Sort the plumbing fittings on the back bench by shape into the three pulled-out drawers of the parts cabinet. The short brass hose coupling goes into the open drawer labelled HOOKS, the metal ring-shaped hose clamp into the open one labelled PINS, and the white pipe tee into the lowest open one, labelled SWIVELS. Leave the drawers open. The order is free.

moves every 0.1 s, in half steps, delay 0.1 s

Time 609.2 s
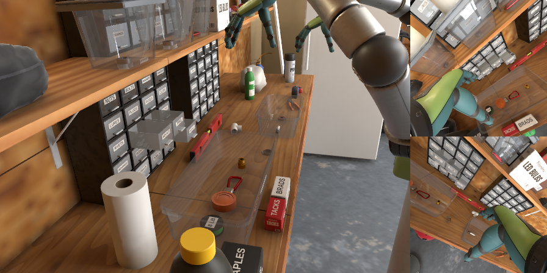C525 R598558551500600500408500539096t515488623i521606624m504606625r487607622l472604602e697534574 L529537475500600500592500462096t515512623i521394624m504394625r487393622l472396602e579538402

hold
Lm500502500
Li498500500m500519499r500511501l500502501
Li496500500m500544485r500542494l502524507
Li495500500m501556462r502564467l506554496
Lm502543456r503553448l507562468
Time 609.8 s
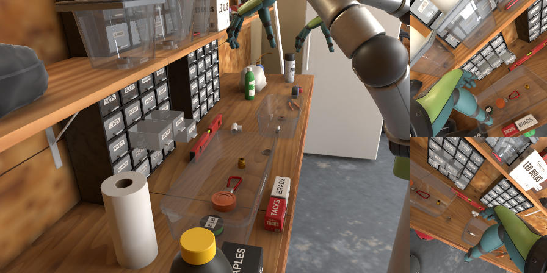C525 R598558551500600500408500539096t515488623i521606624m504606625r487607622l472604602e697534574 L529537475500600500592500462081t515512623i518394624m504437611r488435615l474421609e579538402

Li498500500m502519468r502524454l504539454
Lr501504475l502513462
Lm501501494l500499484
Lm500500495r500500497l501500495
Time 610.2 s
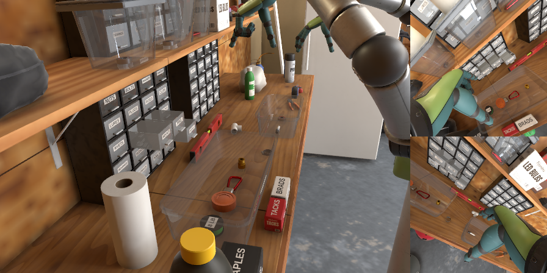C525 R598558551500600500408500539096t515488623i521606624m504606625r487607622l472604602e697534574 L529537475500600500592500462072t515512623i516395624m506456578r490460568l478461562e579538402

Lr500500498
L498500494l500500498
L497500486500496500500
L494500477501494502500l500500499
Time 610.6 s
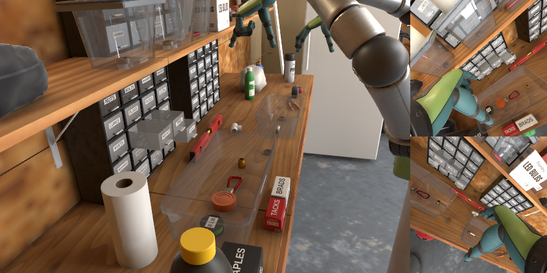C525 R598558551500600500408500539096t515488623i521606624m504606625r487607622l472604602e697534574 L529537474500600500593500463072t515512623i516395624m506456575r490460566l478461560e579538401

L493500469501494502500e510504479
L491502459503492501500e512506474
L489504453503490501500e512510470
L488506445502488499500e512512468
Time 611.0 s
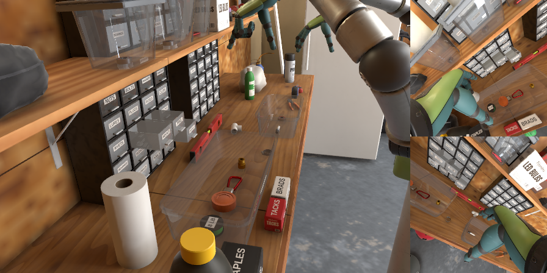C525 R598558551500600500408500539096t515488623i521606624m504606625r487607622l472604602e697534574 L527537467499600502594502467072t515512623i516395624m506456574r490460566l478461560e581539398

L488508438502486499500e515514465
L487512430502486499500e515520460
L486518426502486499500e515524458
L485522425504484499500e516528456
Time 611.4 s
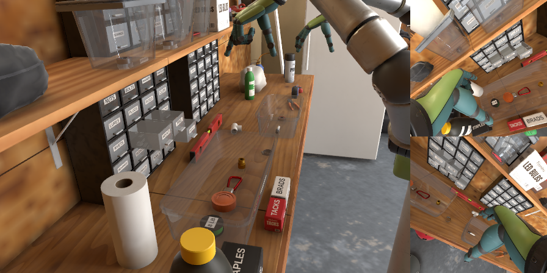C525 R598558551500600500408500539096t515488623i521606624m504606625r487607622l472604602e697534574 L525539453499600503597502477072t515512623i516395624m506456574r490460566l478461560e584543390

L486528422504484499500e516532456
L488534421503484497500e513538455
L489542423504486494500e511542455
L489548429504488494500e510546458
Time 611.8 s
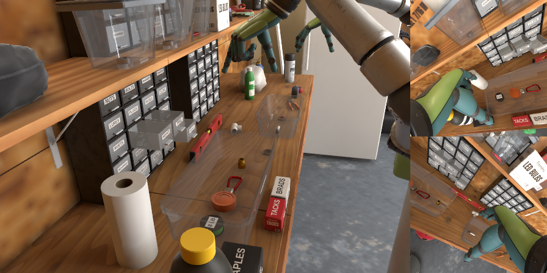C525 R598558551500600500408500539096t515488623i521606624m504606625r487607622l472604602e697534574 L522546436500600507599500489072t515512623i516395624m506456574r490460566l478461560e587550380

L489554434504488492500e507550461
L489560442505490492500e504554464
L490566450505492492500e501558468
L492568460505494490500e497560474
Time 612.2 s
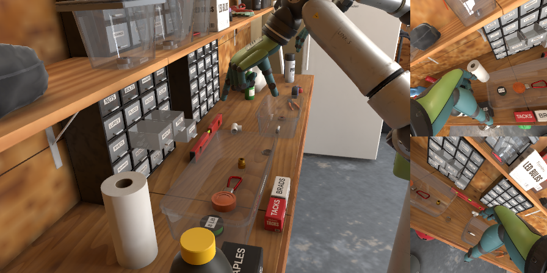C525 R598558551500600500408500539096t515488623i521606624m504606625r487607622l472604602e697534574 L520561422506599512600494497072t515512623i516395624m506456574r490460566l478461560e589565369

L492570473503496490500
L493570486503498490500
L492570496503500490500e484558491
L492568507502504493500e478560497
